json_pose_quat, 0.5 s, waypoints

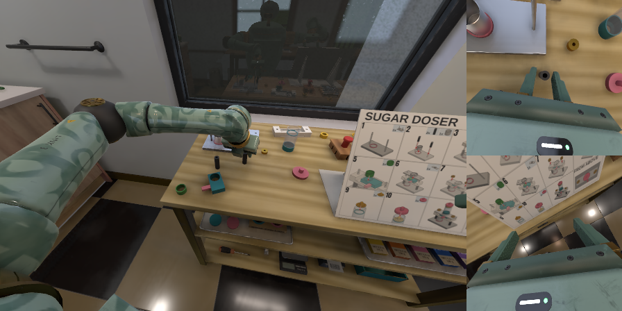R 470 -326 216, 49 -3 -87, -9 -100 -1, 110. L 637 154 54, 50 -2 -87, 0 -100 3, 31. Base. Camera 209 31 437, 69 28 -67, 37 -93 0
{"right": {"position": [0.470, -0.326, 0.216], "rotation": [0.005, 0.966, -0.044, 0.254], "gripper": 0.110}, "left": {"position": [0.637, 0.154, 0.054], "rotation": [0.012, 0.966, 0.005, 0.259], "gripper": 0.031}, "base": [0.000, 0.000, 0.000]}

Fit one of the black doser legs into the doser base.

{"right": {"position": [0.469, -0.327, 0.216], "rotation": [0.002, 0.966, -0.043, 0.255]}, "left": {"position": [0.639, 0.155, 0.070], "rotation": [0.007, 0.965, 0.005, 0.262], "gripper": 0.000}}
